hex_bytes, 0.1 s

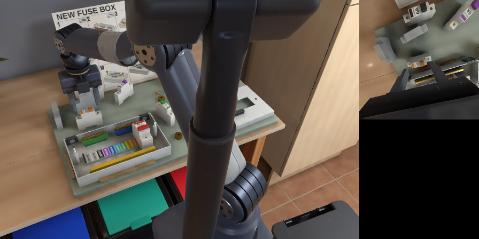R -268 690 771, 0 100 0, 92 0 40, 58. Camera 806, 2 70 72, 100 -3 0

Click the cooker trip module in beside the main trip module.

7FC7FD82A80080080077E
